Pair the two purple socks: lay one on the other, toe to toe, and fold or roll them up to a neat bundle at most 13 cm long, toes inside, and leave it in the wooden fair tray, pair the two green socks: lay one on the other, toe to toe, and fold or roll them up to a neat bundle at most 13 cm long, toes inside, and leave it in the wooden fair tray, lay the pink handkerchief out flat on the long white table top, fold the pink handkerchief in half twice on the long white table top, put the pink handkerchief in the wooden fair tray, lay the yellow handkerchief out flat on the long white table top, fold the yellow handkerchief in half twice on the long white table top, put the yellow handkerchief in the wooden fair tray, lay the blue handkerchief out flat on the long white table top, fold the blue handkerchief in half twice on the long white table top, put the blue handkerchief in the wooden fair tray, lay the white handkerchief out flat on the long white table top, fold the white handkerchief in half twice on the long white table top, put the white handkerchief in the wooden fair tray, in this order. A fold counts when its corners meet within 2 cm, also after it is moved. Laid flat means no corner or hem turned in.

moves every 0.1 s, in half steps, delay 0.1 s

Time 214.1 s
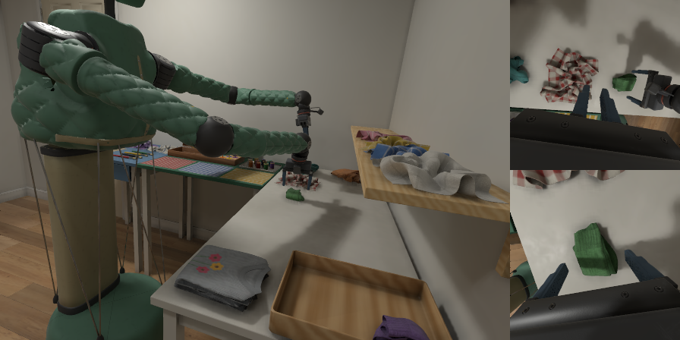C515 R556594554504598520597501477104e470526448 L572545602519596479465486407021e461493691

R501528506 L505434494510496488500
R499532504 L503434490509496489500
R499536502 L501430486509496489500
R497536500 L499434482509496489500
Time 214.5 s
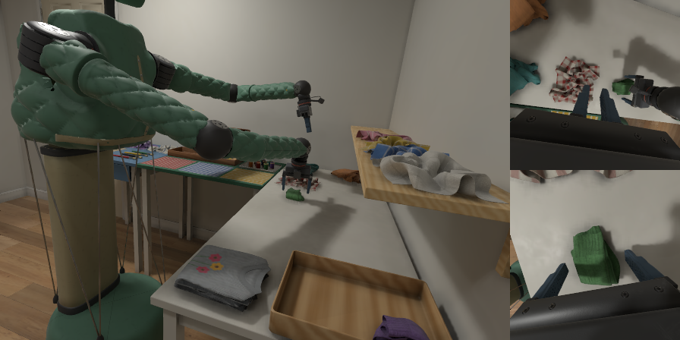C515 R557601556504598520598500480104e469530452 L574530601528595485467495406021e462490691

R497520500 L498456486
hold
L497496500
hold
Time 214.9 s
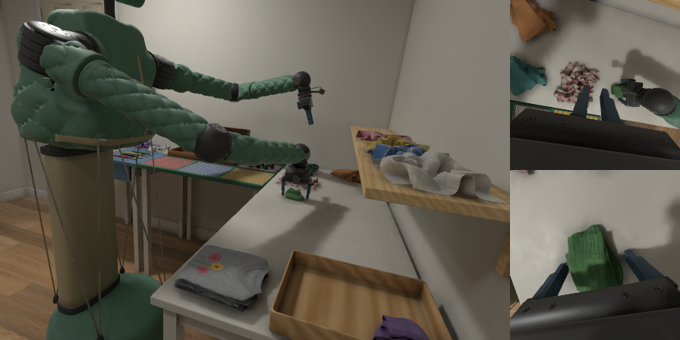C515 R556606556504598520598500479104e468531453 L574524599532594489468499405021e464490690

hold
hold
hold
R497494497 L495496496
hold
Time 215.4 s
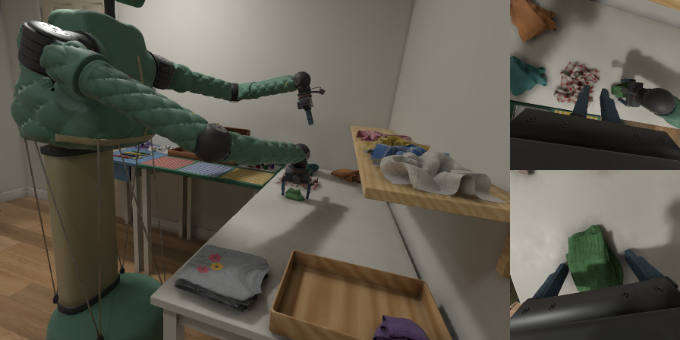C515 R556606556504598520598500479104e468531452 L574524599532594489468499405021e464490690

hold
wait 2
R498498499
R498500499
hold
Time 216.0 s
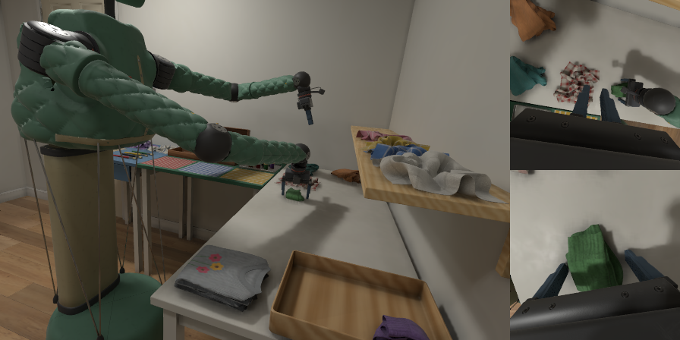C515 R557606556504598520598500479104e468531453 L574524599532594489468499405021e464490690

R497498500
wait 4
R497498497
R497500500
hold
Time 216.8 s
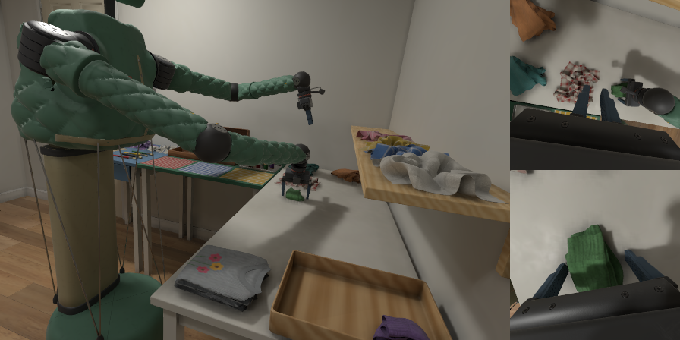C515 R557606556504598520598500479104e468532453 L574524599532594489468499405021e464490690

hold
R497500500
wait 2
R497498500500500500491
hold
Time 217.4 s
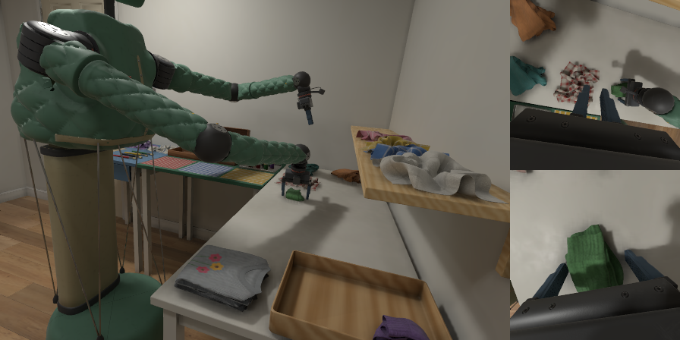C515 R557606556504598520598500479104e468532453 L574524599532594489468499405021e464490690

hold
hold
R498498499503500500491
hold
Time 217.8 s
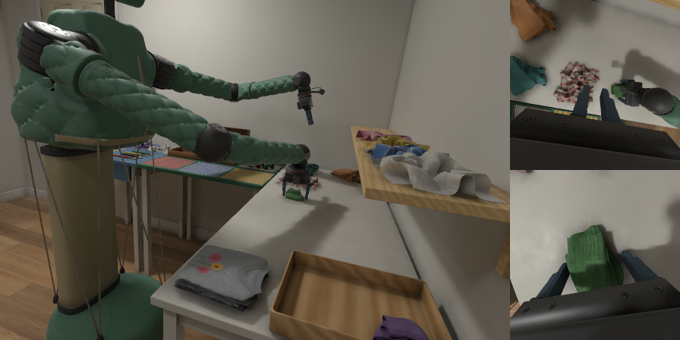C515 R557606556504598520598500479086e468532453 L574524599532594489468499405021e464490690

hold
hold
R496498499500500500491
hold
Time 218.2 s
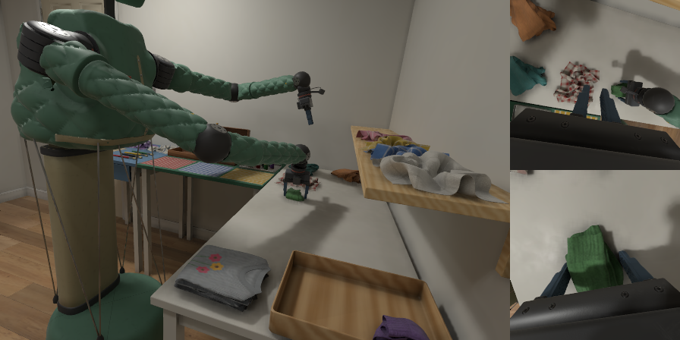C515 R557606556504598521598500479078e468532453 L574524599532594489468499405021e464490690

hold
hold
R498498499500500500490
hold
hold
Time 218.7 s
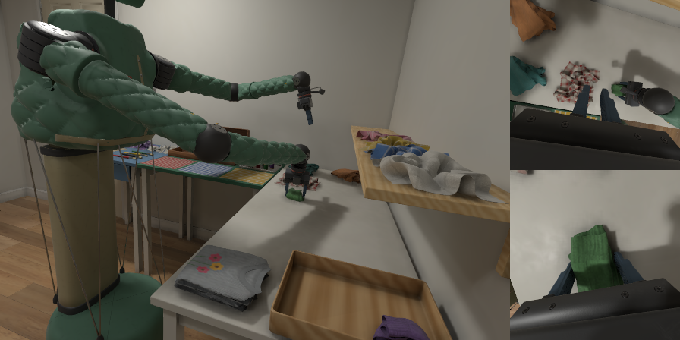C515 R557606556504598521598500479067e468532453 L574524599532594489468499405021e464490690

hold
R497500497500500500490
R497498497500500500490
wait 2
R496498499500500500490
R496498499500500500490
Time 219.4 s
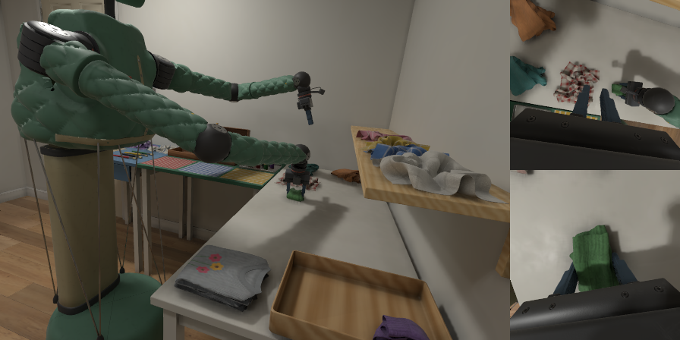C515 R557606556504598521598500479057e468532453 L574524599532594489468499405021e464490690

R496500499500500500490
hold
R498498499500500500492
hold
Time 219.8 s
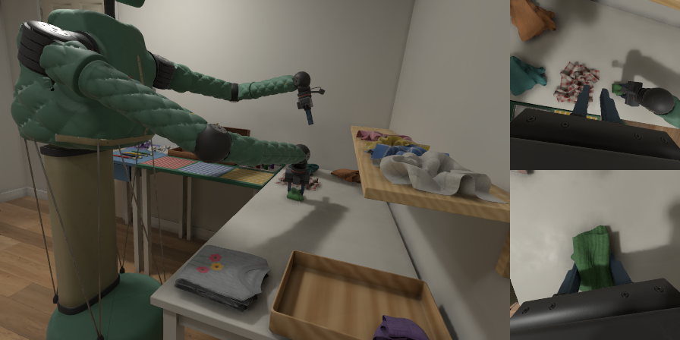C515 R557606556504598521598500479039e468532453 L574524599532594489468499405021e464490690

hold
hold
R497498500500500500490
R497498500500500500490
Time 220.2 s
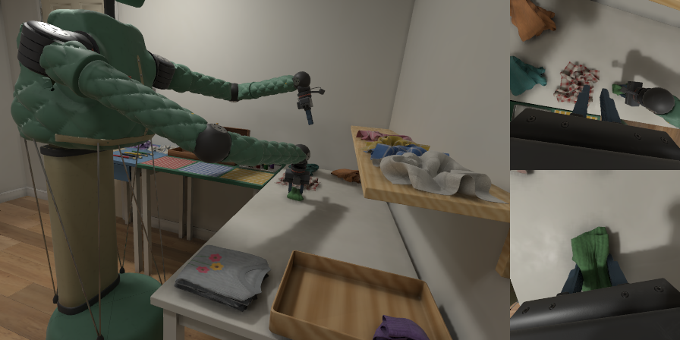C515 R557606556504598521598500479039e468532453 L574524599532594489468499405021e464490690

R496498499
hold
R496498499500500500490
R496498499500500500490
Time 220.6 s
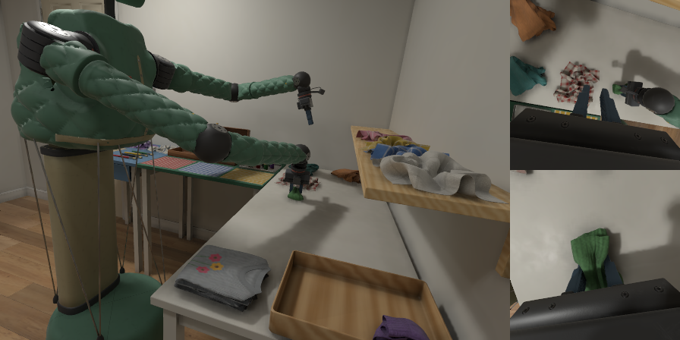C515 R557606556504598520598500479020e468532453 L574524599532594489468499405021e464490690

hold
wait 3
R497498500500500500503
hold
R497498500500500500497
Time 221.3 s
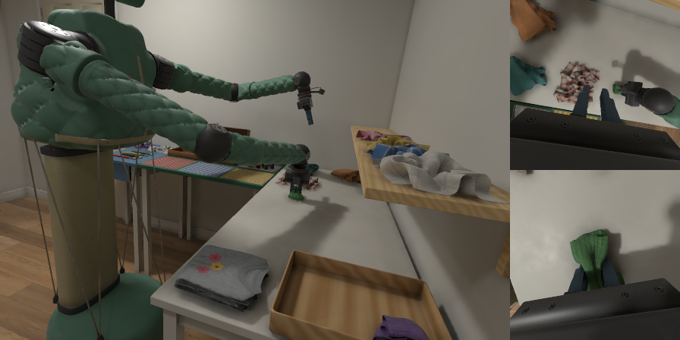C515 R557606556504598520598500479024e468532453 L574524599532594489468499405021e464490690

hold
hold
R496486499500500500496
R497476497
R497468495
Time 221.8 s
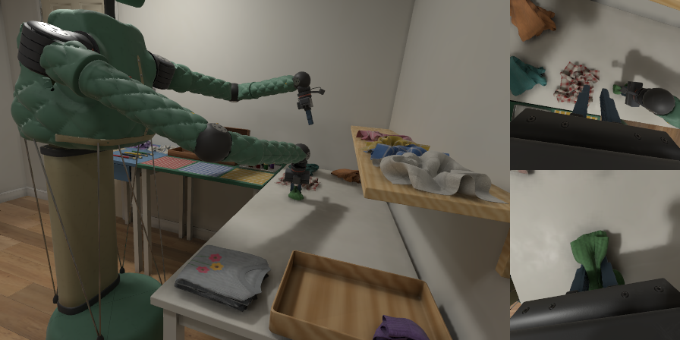C515 R556605556504598520598500479020e468531453 L574524599532594489468499405021e464490690

R495464493503500500500
R496458486504510498500
R496456476504520498500
R496454461507526498503
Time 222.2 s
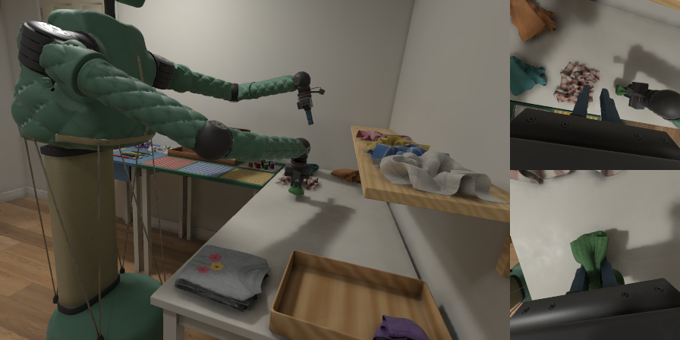C515 R556598554506597521597500475020e469529449 L574524599532594489468499405021e464490690

R495452449507526498500
R493448435507528498500
R492446434507526498500
R494464454503516500497
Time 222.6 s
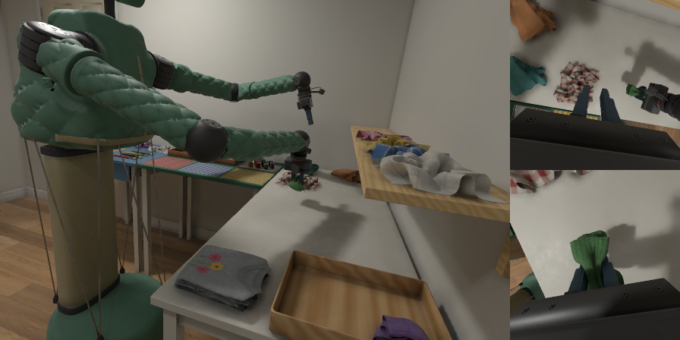C515 R555588543512596524590500456023e467527435 L574524598532594489468499405021e464490690

hold
R499496502500500500496
hold
hold
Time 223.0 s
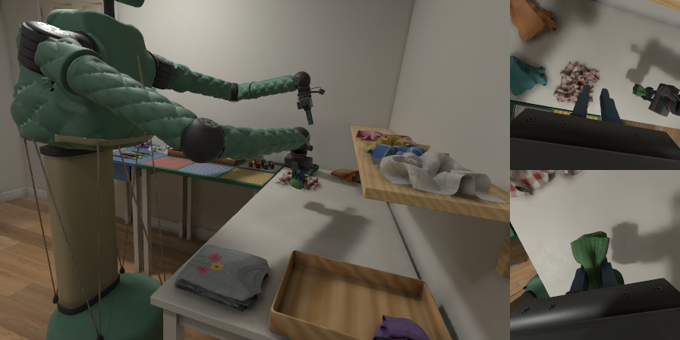C515 R555585540513596525588500452020e465526429 L574524599532594489468499405021e463490690

hold
R488492464501510498500 L499482482501500498500
R482490434503522497503 L501468467
R481488415504526495500 L501462457
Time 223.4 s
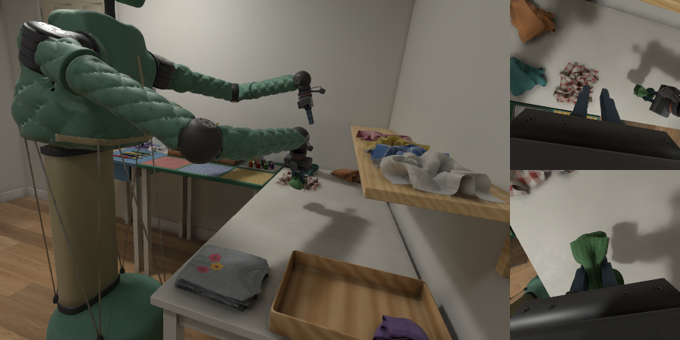C515 R553584532516596524584500445020e462527421 L574521595532594489468500405021e466490688

R481490418504526495500 L503464458
R483490419504526495500 L505468463500500497500
R486492422502526494500 L507470462
R488492419502526494500 L510470462
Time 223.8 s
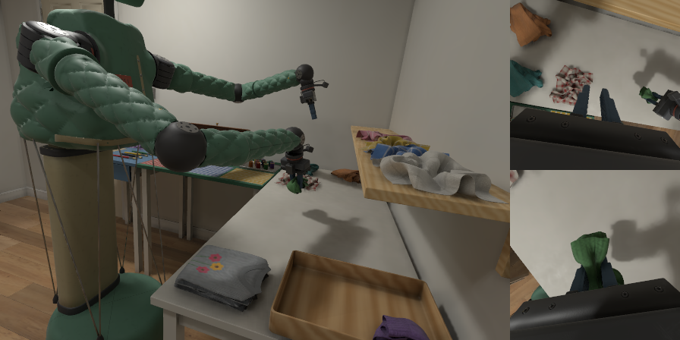C515 R551583518523594523574498433020e457528410 L575515588533594489468500405021e470491684

R488492416504526495500 L510470459
R489494414504526495497 L511470458
R491494416504526495500 L511470458
R492494414504526495500 L511472458500500497500
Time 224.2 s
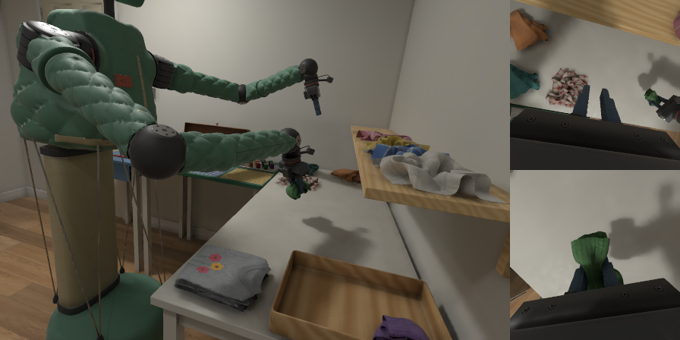C515 R549582500531593520559498420022e448529396 L578510580533594489468500405021e477491678

R493494417502526494500 L511476460
R494494415501526496500 L513476462
R495496417503526497500 L514478460
R495496417504526495500 L515480459
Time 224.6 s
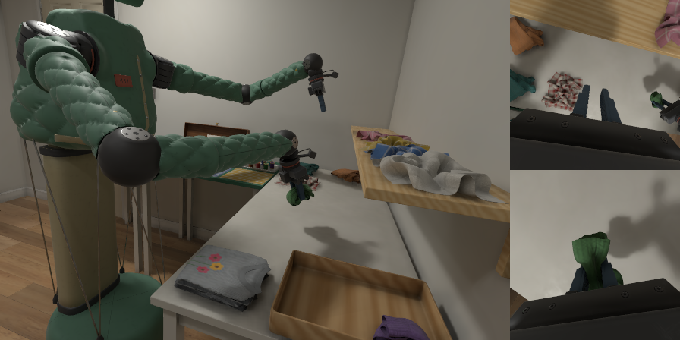C515 R548582480538591515541498409021e437530383 L582505571534593489468500405021e485492669

R497496415504526495500 L517482457500500497500
R498494413502526494500 L515482456
R496496412502526494500 L514486457
R497496415502526494500 L515488459
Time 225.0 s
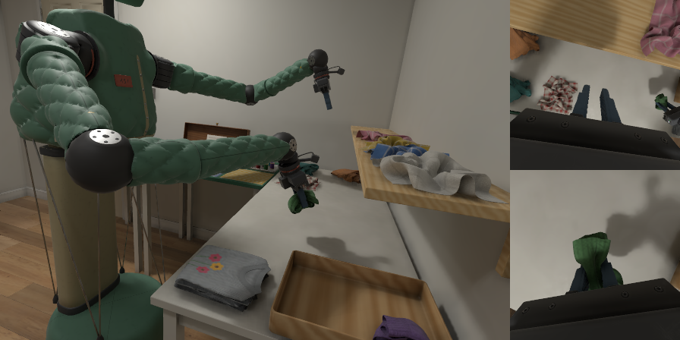C515 R548581462544589509523499403020e428531374 L586502562535593489468500405021e492492662

R498496413504526495500 L520490459501500498503
R499498412502524494500 L521492455
R500498408499522492500 L525494450500500497505
R502498402499520489500 L528494446
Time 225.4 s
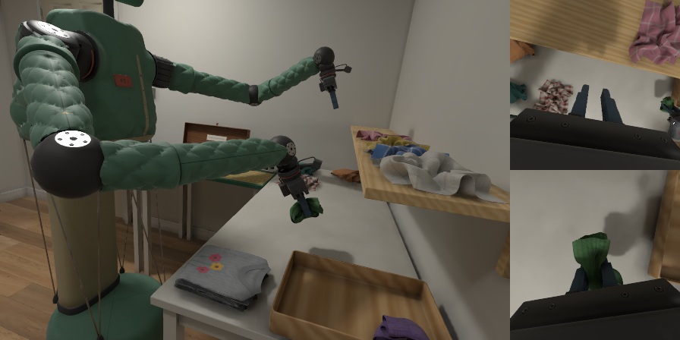C515 R548581446548588503507500400020e421531369 L590501554536593489468501405026e496492655

R502500402499520489500 L534492445500500500500e541498430
R505502399498520490500 L535492444e541494427
R507502395498520490500 L538492440500500500505
R509502399500520490500 L537496445
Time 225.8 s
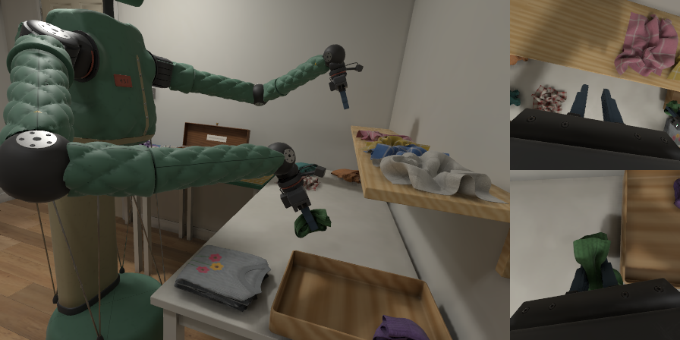C515 R550582423555583494491498400020e410531361 L599501541535593489468501405031e504491641

R512504402500520490500e483500489 L536494449500500497503
R518504411498520490500 L531492455
R522504415498520490500 L526494462
R528506430499520489500 L517496473500500500500
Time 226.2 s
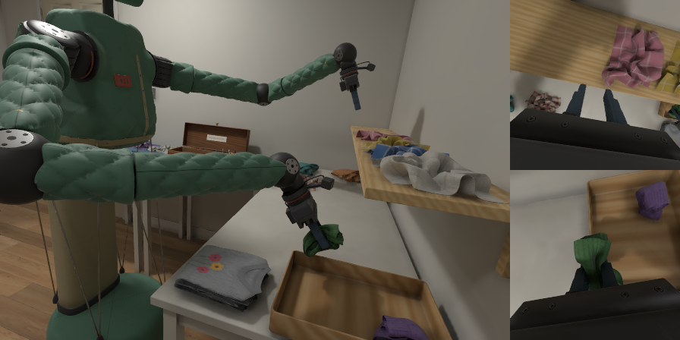C515 R553584406558580486478499402020e406530358 L606500532536593489468501405034e508490632

R532508438498518490500 L511496483
R539512452499512494500 L503494493
R545514457500506500500 L500496500500500500503
R550520463 L497496500
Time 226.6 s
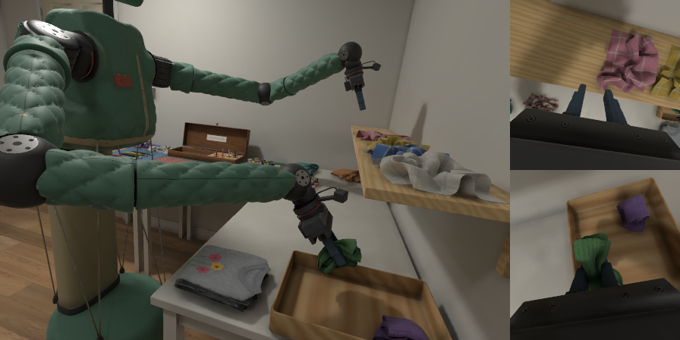C515 R562587392560577480468500405020e409532361 L608500529536593489468501405034e511489627

R553524466500500503500
R555528467
R558526470502500504500e566498548
R558530472504500511500
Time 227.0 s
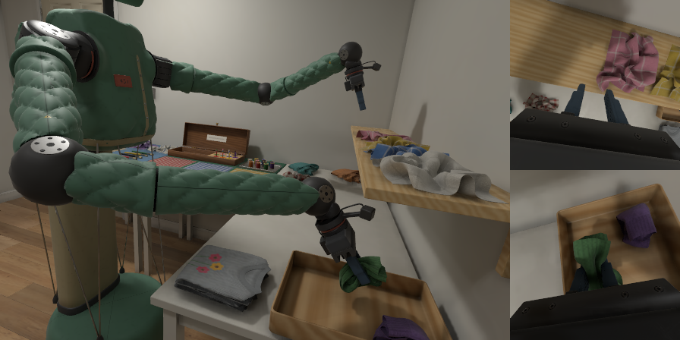C515 R572593385558579480468500405020e416533365 L608500529536593489468501405037e511489627

R559528475505500517500
R551530482506500521500
R538524487506500521500
R519518492506500515500
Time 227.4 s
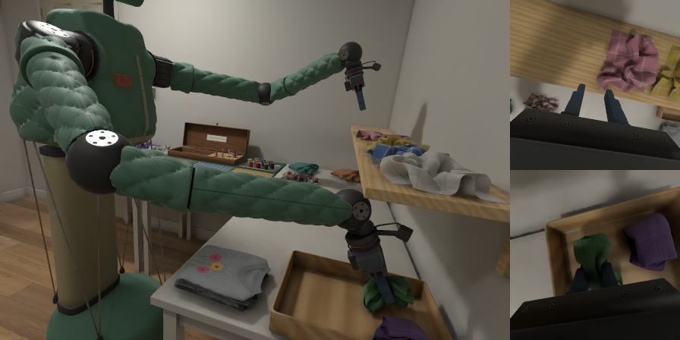C515 R585600380546587484468500405020e434530379 L608500529536593489468501405037e511489627

R505510497502500510500
R497506497501500506500
R497502500500500503500
hold
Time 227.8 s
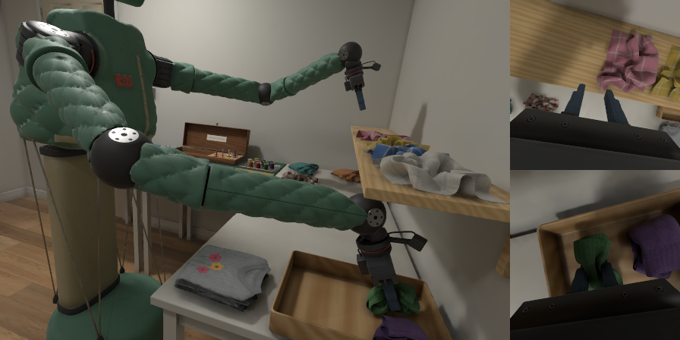C515 R586602380542590486468500405020e437529382 L608500529536593489468501405037e510489627

hold
R498498499
hold
hold
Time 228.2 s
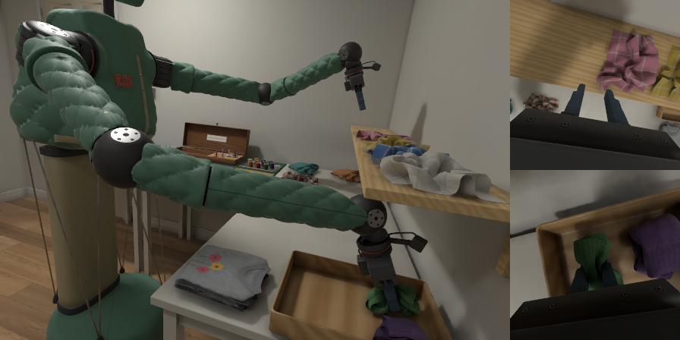C515 R587603380542590485468499405020e438529383 L608500529536593489468501405037e510489627

R497498500
R496502499
R496506499
R497508500
R497506500
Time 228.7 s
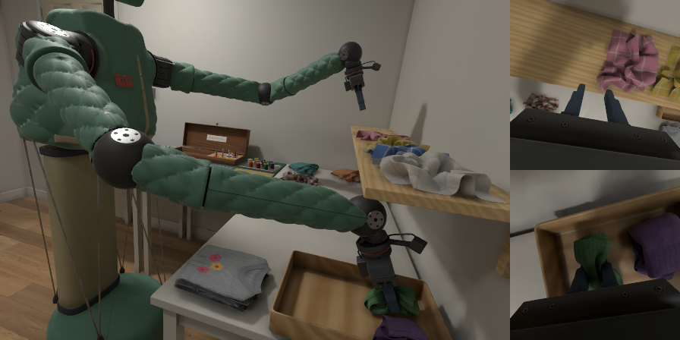C515 R587604380542590485468499405020e438530383 L608500529536593489468501405037e510489627

R496496499
hold
hold
hold
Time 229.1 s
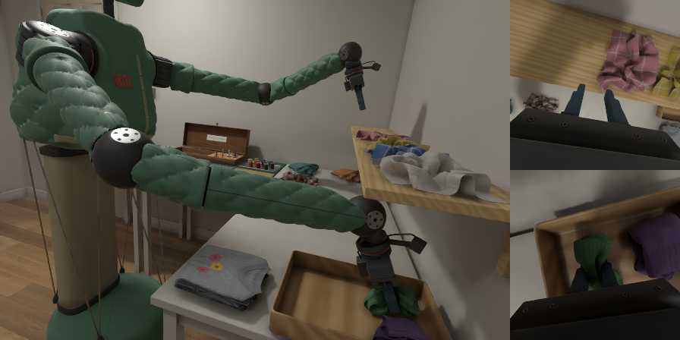C515 R586604380542590485468499405020e438530383 L608500529536593489468501405037e511489627

hold
hold
R497496500 L496496499
R497494500502500501510
hold
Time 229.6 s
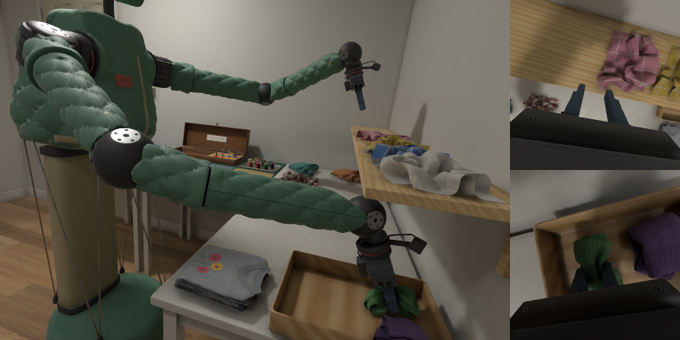C515 R586604380542590485468499405020e438530383 L608500529536593489468501405037e510489627

hold
hold
R498496499500500500509
hold
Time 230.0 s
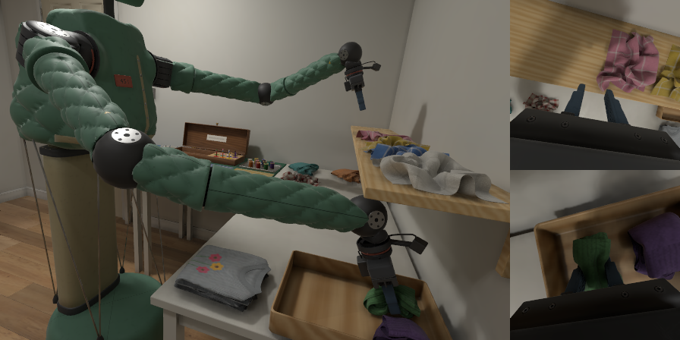C515 R586603380541590486468500405039e438529383 L608500529536593489468501405037e510489627

R497496500498500499509
hold
R496496499501500498509
hold
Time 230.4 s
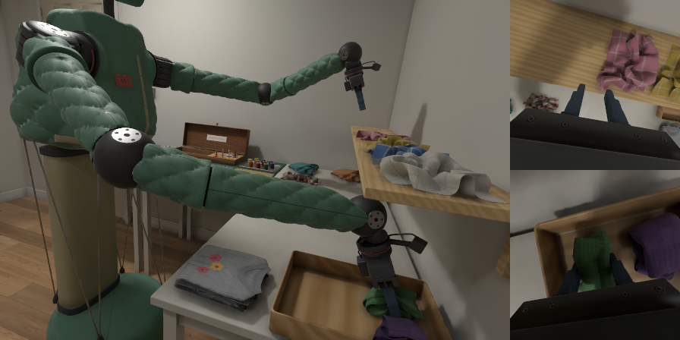C515 R587603380541590485468499405057e438530383 L608500529536593489468501405037e510489627

R496496499500500500509
R497496500
hold
hold
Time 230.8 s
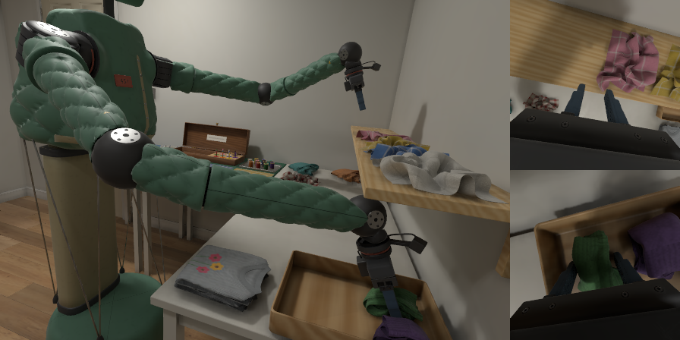C515 R586603380541590486468499405067e438529383 L608500529536593489468501405037e510489627

hold
R493478502498500493500
R487460507497500487500
R478452508495500483500
R471456507495500483500
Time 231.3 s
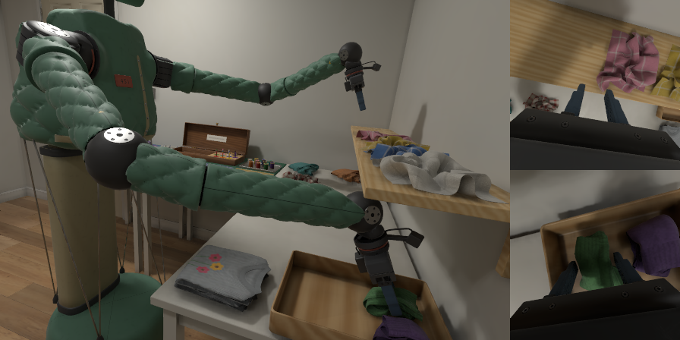C515 R585598381546587484468500405067e432529377 L608500529536593489468501405037e510489627

R459462506495500483500
R449464505495500483500
R439468505495500483500
R433472503497500485500
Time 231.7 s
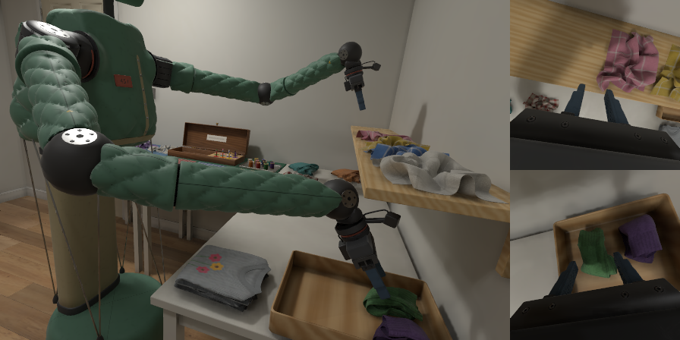C515 R576591382557580481468500405067e419530366 L608500529536593489468501405037e510489627

R433476500498500490500
R438478501498500493500
R442482502498500496500
R446484500498500496500
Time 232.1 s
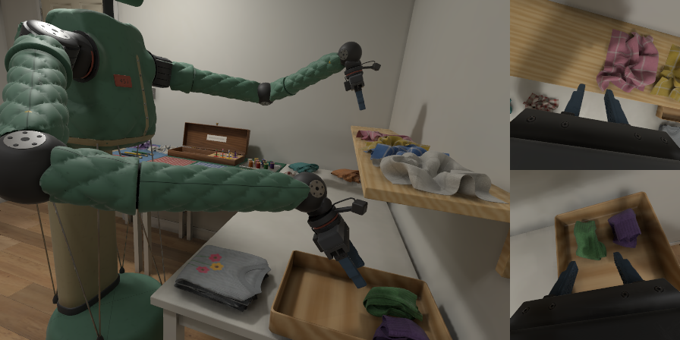C515 R565587383562576479468500405067e409531360 L608500529536593489468501405037e510489627

R467490499
R487496500
hold
hold
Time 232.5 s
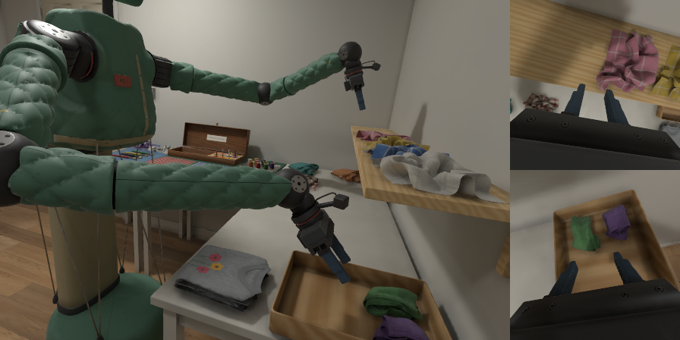C515 R558585383563574478468500405067e402531356 L608500529536593489468501405037e511489627

R499496502
hold
hold
R497496503
hold
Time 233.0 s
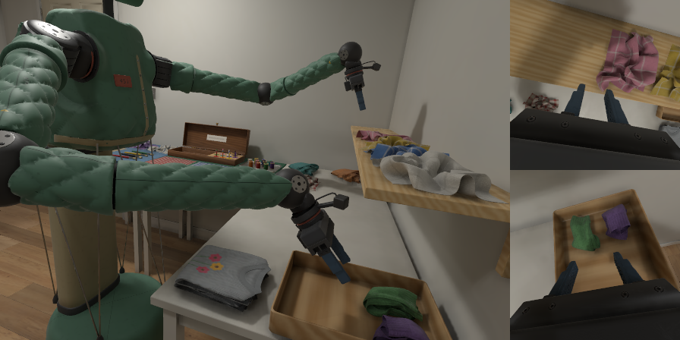C515 R557585383563574478468500405067e402531356 L608500529536593489468501405037e511489627

hold
hold
R473484527503500503493
R449472554503500505487e495492493
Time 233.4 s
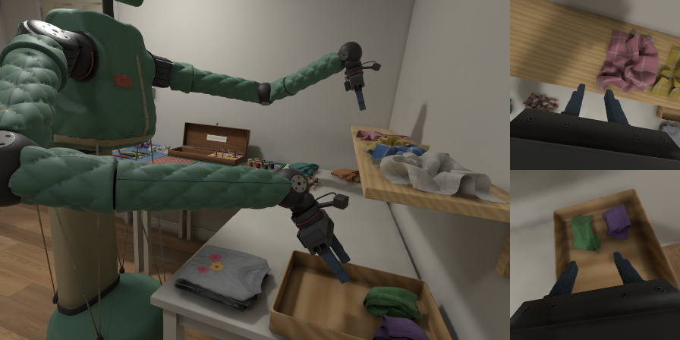C515 R557585383563575478468500405067e401531355 L608500529536593489468501405037e511489627

R436464567502498507500
R440462565501498508488
R449460567504500508500
R459458567504500508494
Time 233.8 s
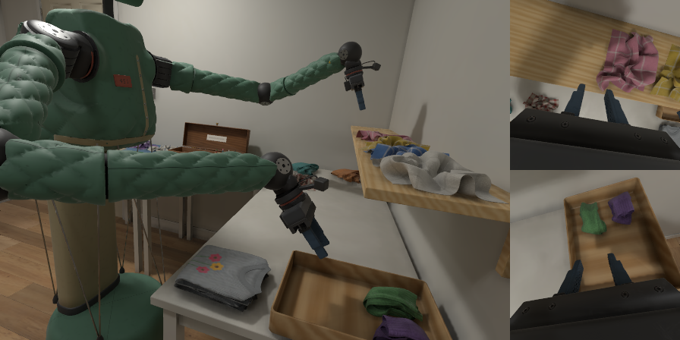C515 R545578397559578480469500405046e398528353 L608500529536593489468501405037e511489627

R469456565504500508500
R480452563502500510500
R489448561502504507500 L496496502500498500500
R497442562502508507496 L496496502500494500500
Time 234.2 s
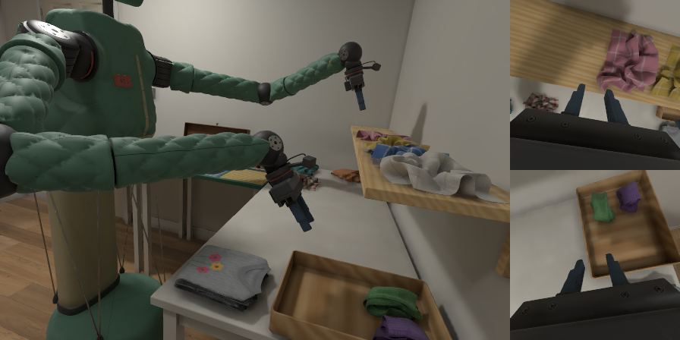C515 R540570409555581482468501405040e400527353 L608500529536593489468501405037e511489627

R503434564502510507500e564486529 L496496502500492500500
R506428566504510508500e570482534 L496498502500494500500
R506424566503510505500e571482537 L496498502500494500500
R506420569503510505496 L494498501500494500500
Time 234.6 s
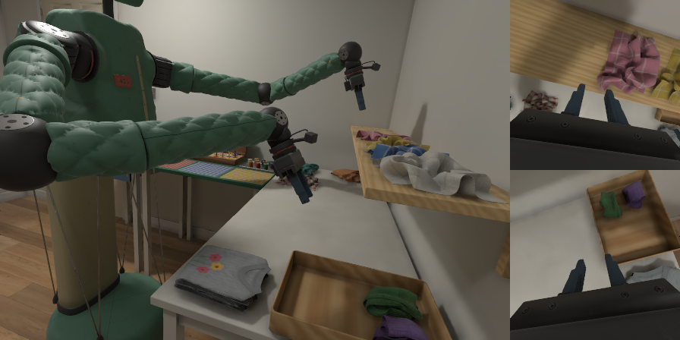C515 R540556424549585480461501408036e414523359 L608500529536593491473501404037e511489627

R509416569503510505500 L494498501498492499500
R512416568502510507500 L493498502498492499500
R511418573502512507500 L493498502500494500500
R512422571502510507496 L493498502500494500500
